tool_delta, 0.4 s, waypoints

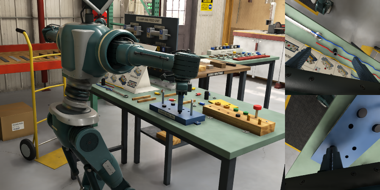R 183 447 1362, 1 100 0, 7 0 100, 4. L -240 331 1881, 0 100 0, -81 0 58, 110. Base. Camera 506, 1 28 96, 100 -3 0

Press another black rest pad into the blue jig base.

R500499526500500500503 L500499500500500500500 B500500500
